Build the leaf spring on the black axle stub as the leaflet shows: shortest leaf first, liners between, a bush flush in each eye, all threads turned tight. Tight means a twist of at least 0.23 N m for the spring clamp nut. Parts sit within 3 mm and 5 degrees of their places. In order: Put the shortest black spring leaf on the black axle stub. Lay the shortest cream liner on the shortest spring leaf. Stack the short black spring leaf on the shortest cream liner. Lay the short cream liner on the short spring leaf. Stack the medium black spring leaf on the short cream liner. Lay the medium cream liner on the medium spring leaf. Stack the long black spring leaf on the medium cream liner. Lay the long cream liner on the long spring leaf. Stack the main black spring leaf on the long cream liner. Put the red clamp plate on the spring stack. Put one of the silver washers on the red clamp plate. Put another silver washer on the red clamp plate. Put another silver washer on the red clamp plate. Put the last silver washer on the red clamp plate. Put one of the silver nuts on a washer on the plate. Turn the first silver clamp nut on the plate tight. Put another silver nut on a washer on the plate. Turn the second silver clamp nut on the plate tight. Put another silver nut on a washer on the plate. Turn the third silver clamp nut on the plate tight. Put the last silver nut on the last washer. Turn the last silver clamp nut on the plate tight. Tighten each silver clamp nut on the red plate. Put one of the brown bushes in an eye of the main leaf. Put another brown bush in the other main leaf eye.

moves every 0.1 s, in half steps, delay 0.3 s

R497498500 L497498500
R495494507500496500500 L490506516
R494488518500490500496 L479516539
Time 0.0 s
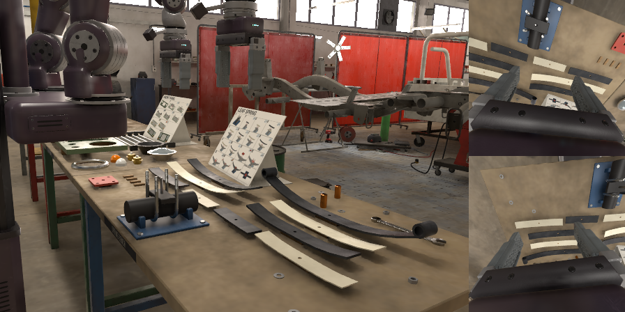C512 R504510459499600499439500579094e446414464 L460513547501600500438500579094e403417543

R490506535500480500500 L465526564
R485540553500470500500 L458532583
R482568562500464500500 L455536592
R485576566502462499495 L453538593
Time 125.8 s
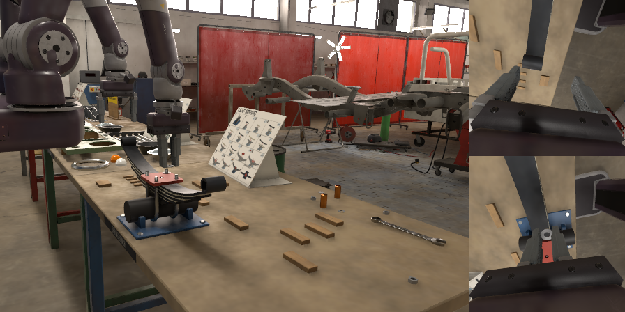C512 R460562501501600498415500447021e443440480 L407543584500600500415500447094e383430551

R486514515503502500497
R496504501503500500497
hold
hold
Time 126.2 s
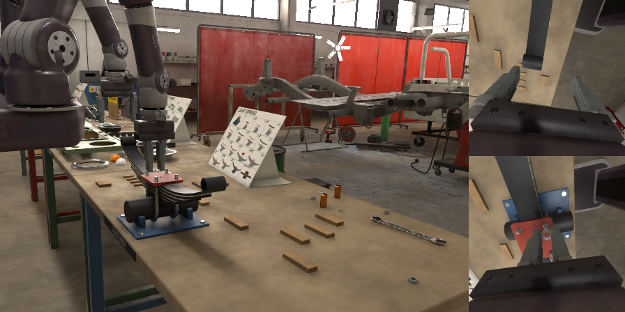C512 R450568513500600499415500447021e438445490 L407543584500600500415500447094e383430551

hold
R499498498
hold
hold
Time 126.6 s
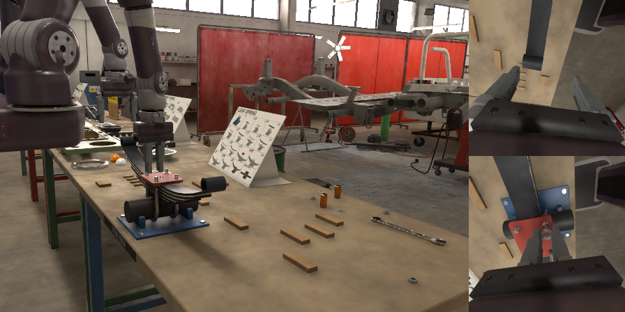C512 R450568514500600500415500447021e438446491 L407543584500600500415500447094e383430551

hold
hold
hold
R500498494
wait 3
R503508492
R510516487498500501500
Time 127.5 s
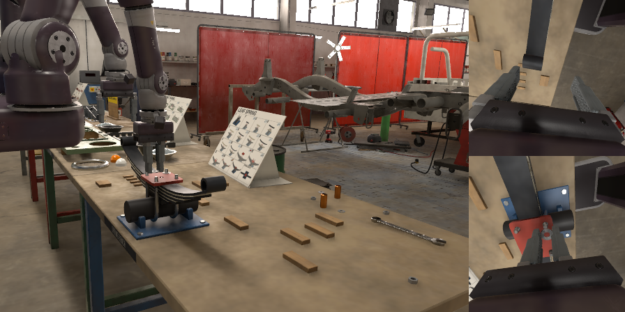C512 R450568513500600500415500447021e438446490 L407543584500600500415500447094e383430551

R508512488
hold
hold
hold
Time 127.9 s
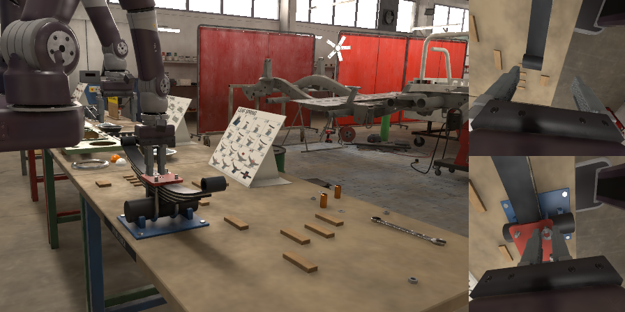C512 R451571512499600499415499447021e440447491 L407543584500600500415500447094e383430551

hold
R500502497
R500506497
R500510497
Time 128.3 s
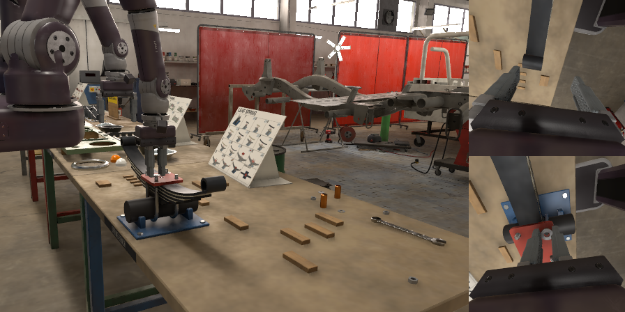C512 R451571512500600499415499447021e440447491 L407543584500600500415500447094e383430551

R500512497
R500514497
R499512496
R499508496
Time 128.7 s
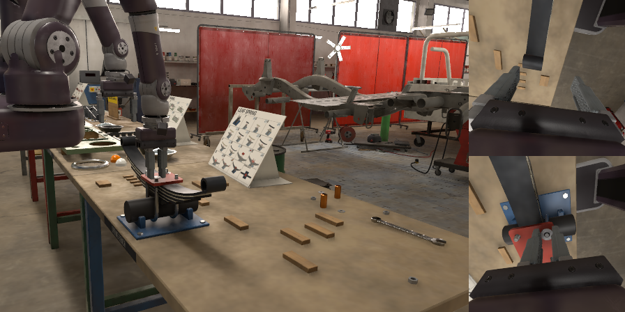C512 R452572512499600499415499447021e440448491 L407543584500600500415500447094e383430551

hold
hold
R499500496500500500511
hold
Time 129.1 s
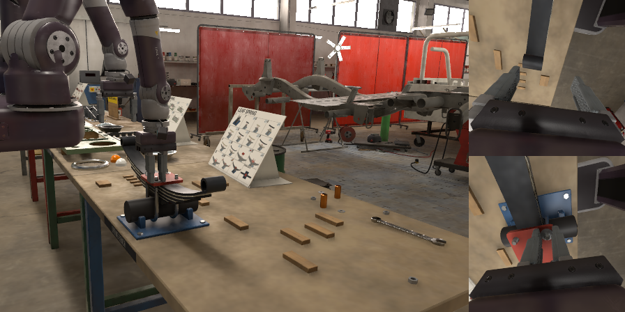C512 R452575512500600499415499447021e441450493 L407543584500600500415500447094e383430551

R502500499
hold
R502494499
R502470499
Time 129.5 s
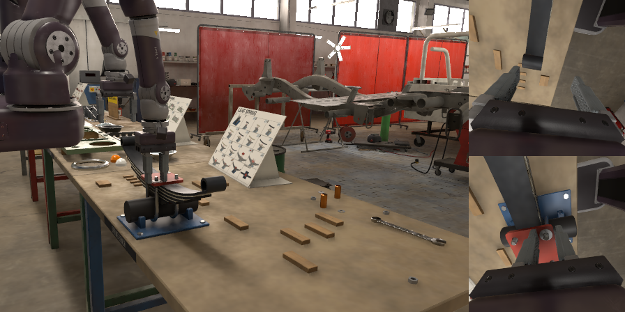C512 R451575511500600499415499447032e441450493 L407543584500600500415500447094e383430551

R506448498
R540454500
R578476502500500500503
R606500504
R615516505
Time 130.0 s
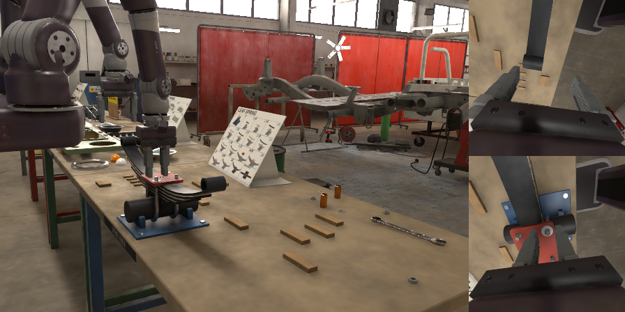C512 R453568511500600499415499447032e441445489 L407543584500600500415500447094e383430551

R613530503
R610540503
R608548503
R605552502502500496503
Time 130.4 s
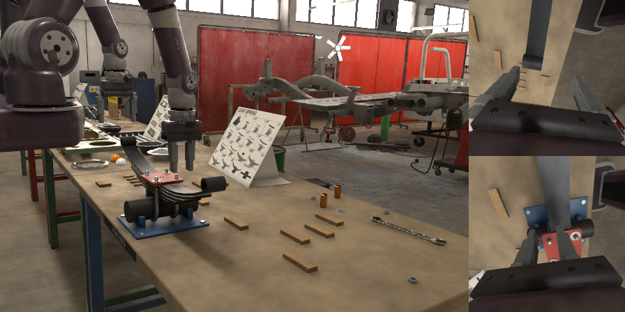C512 R471568513499600499415499447035e450449487 L407543584500600500415501447094e383430551

R603556504
R602558502
R600560503500498497500
R598558503
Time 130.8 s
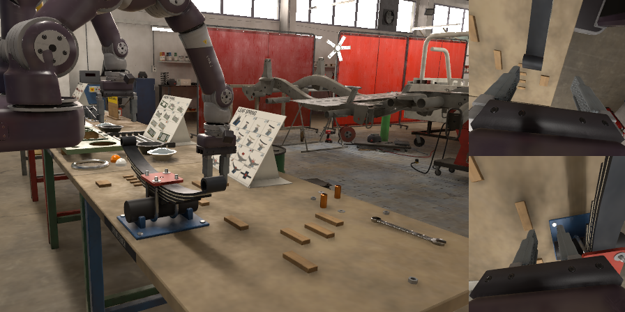C512 R493578514499600499415499447038e464462488 L407543584500600500415501447094e383429551

R584548502
R567538501502500496503
R537522500
R513508500
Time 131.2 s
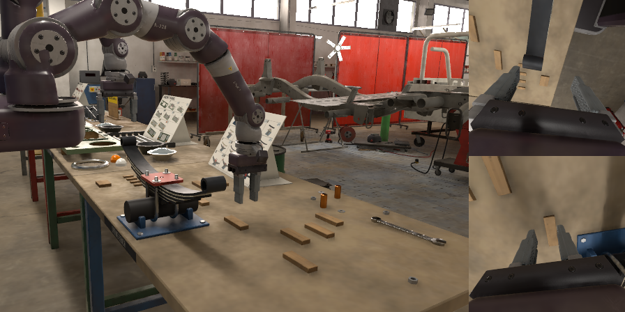C512 R516591514499600499415498447038e477487487 L407543584500600500415501447094e383429551

hold
hold
hold
hold
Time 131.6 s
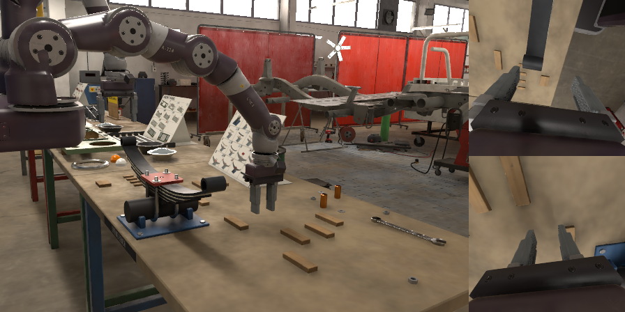C512 R523595515500600499415500447041e478493486 L407543584500600500415500447094e383429551

hold
hold
B505500500
B514500500
B524500500
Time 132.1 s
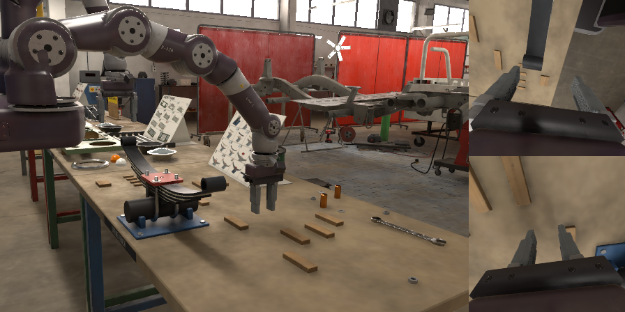C512 R523595515500600500415500447041e478493486 L407543584500600500415500447094e383429551

B534500500
B543500499
B550500499
B556501500
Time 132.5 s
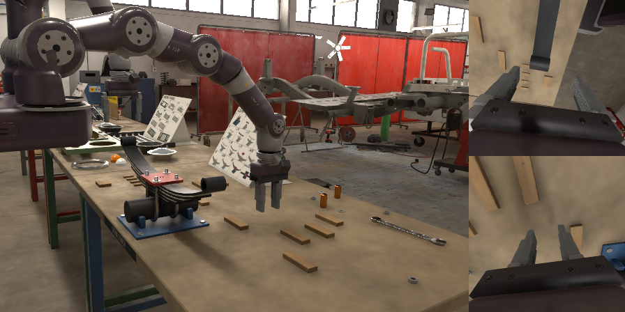C512 R530595519501600500415501447041e486493491 L414543588501600501415501447094e391430556

B560501500
B562500499
B563500499
B563501500
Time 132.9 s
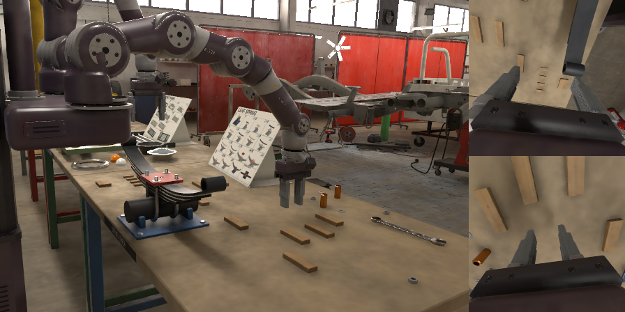C512 R550595531500600500415500447041e505493503 L434543601500600500415500447094e410430568

B559501500
B554500499
B547500499
B539500500
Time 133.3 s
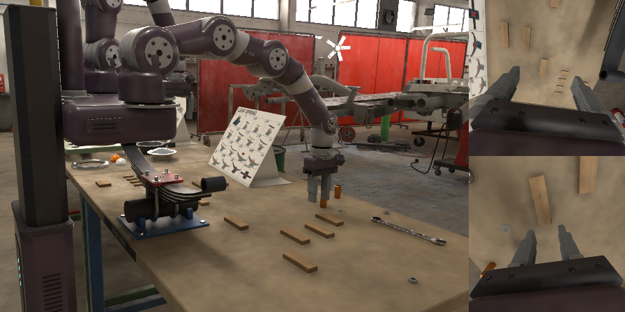C512 R569596544500600500415500447041e521493513 L454543613500600500415500447094e427430578

B531500500
B522500500
B511500500
hold
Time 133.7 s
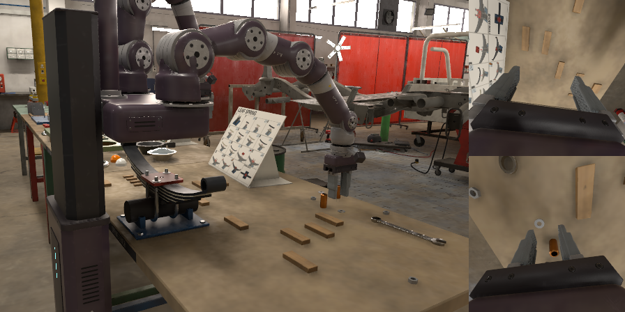C512 R586595554500600500415500447041e541492525 L470543624500600500415500447094e446429590

hold
hold
hold
hold
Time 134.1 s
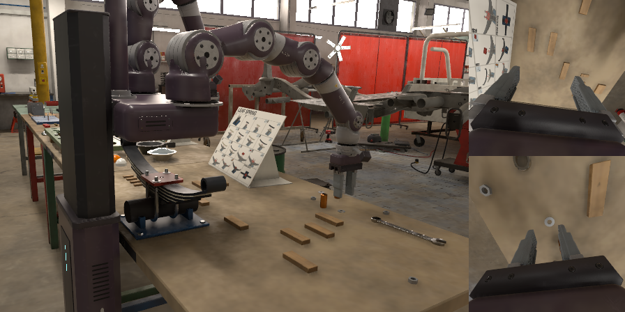C512 R588595555501600500415500447041e543492527 L472543625500600500415501447094e448429592

hold
hold
hold
hold
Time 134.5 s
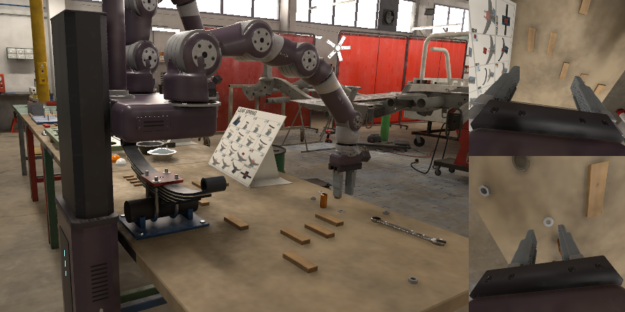C512 R588596556500600499415500447041e543493527 L473543625500600500415500447094e449430592

hold
hold
hold
hold
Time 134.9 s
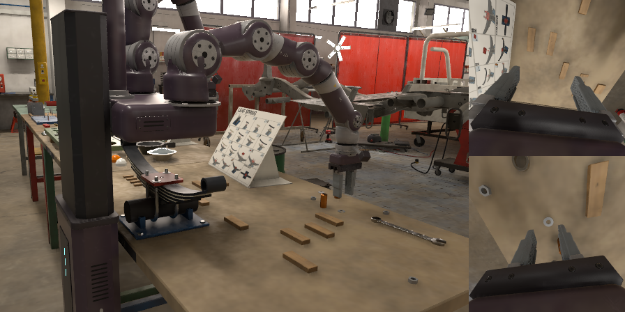C512 R588595555500600500415500447041e543493527 L473543625500600500415500447094e448429592

hold
hold
R496524495500500500497
R496550493500500500497
R495558491501500502497
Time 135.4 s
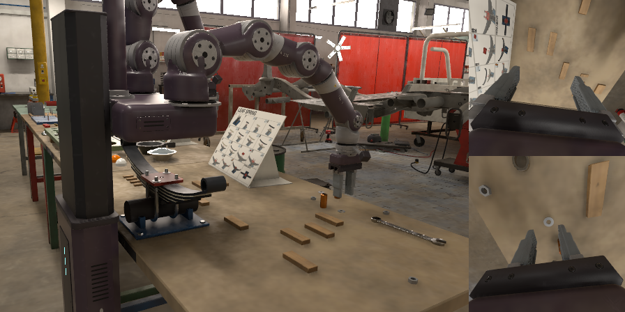C512 R588595555500600500415500447041e543493527 L473543625500600500415500447094e448429592

R498546494
R496532495
R497516497
R499504498
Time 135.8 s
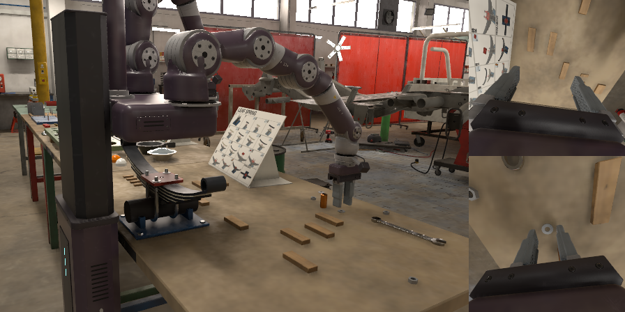C512 R588606554499600500415499447035e543502526 L473543625500600500415500447094e448429592

hold
hold
R499500498
R499502498
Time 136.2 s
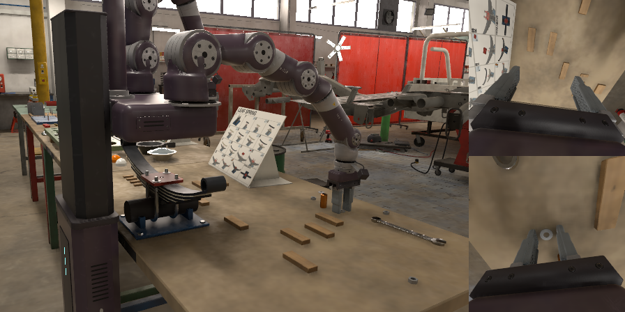C512 R588608554500600500415500447035e543505526 L473543625500600500415500447094e448429592

hold
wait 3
R499500498500500500497
R499500498500500500497
R499500498500500500497
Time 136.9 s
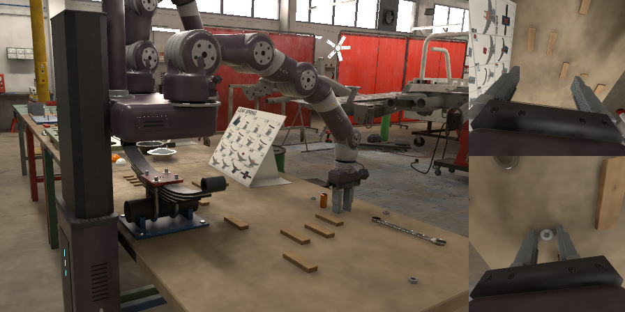C512 R588608554500600500415500447036e543505526 L473543625500600500415500447094e449430592

hold
R499500498500500500497
hold
R499500498502500499497
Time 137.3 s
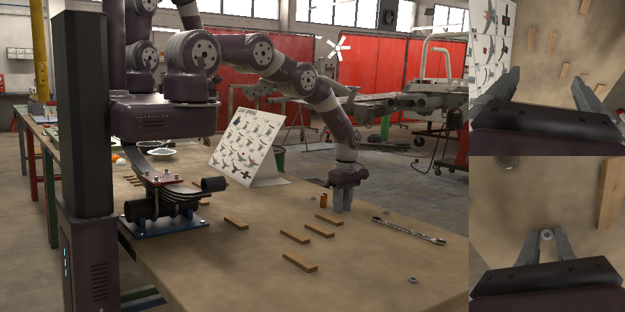C512 R588608554500600499415499447029e543505526 L473543625500600500415500447094e449430592

hold
R497500497500500500497
hold
R499500498500500500497
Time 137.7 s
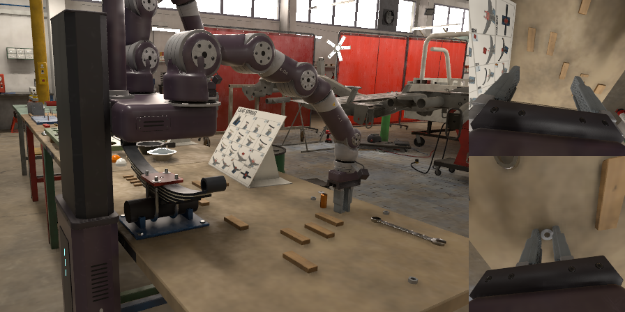C512 R588608554500600500415500447024e543505526 L473543625500600500415500447094e449429592

hold
R499500498500500500497
R499500498500500500497
R499500498502500499497
R499500498502500499497
R499500498500500500497
R499500498500500500497
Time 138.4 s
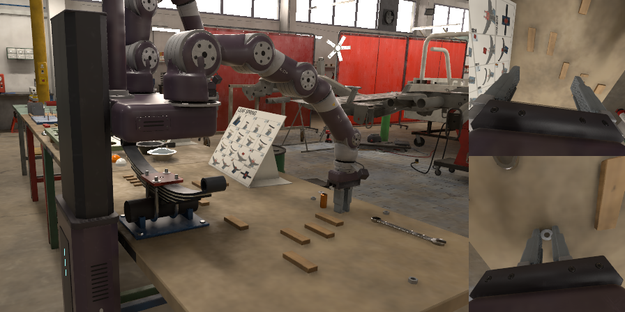C512 R588608554500600499415500447021e543505526 L473543625500600500415500447094e449429592

R499494498500500500497
R497474500
R492448499500500500497
R468428496500500500497
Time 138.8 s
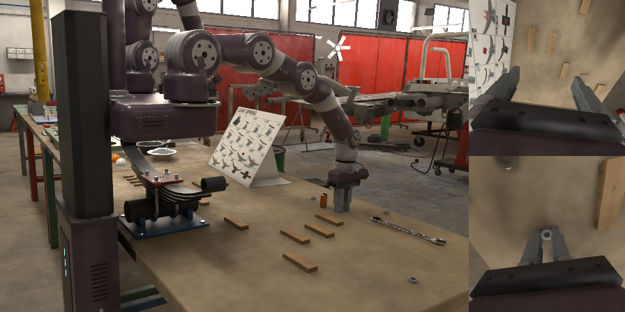C512 R588608554500600499415500447021e543505526 L473543625500600500415500447094e449430592

R439424494500500500497
R414434495500500500497
R400450494500500503497
R394458493500500503497
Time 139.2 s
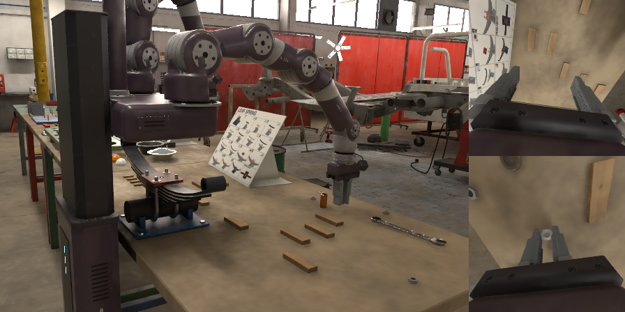C512 R585600554500600500415500447021e543493527 L473543625500600500415500447094e449429592

R396460492500500503497
R394458493498500501497
R394460493497500503497
R393460492500500503497
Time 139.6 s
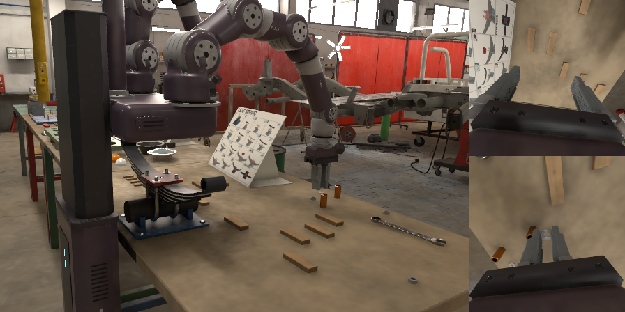C512 R564587553501600501415501447021e532469529 L473543625500600500415500447094e449430592

R394460490500498503500
R396460492500498503497
R394460493500500503497
R391460493500500503497
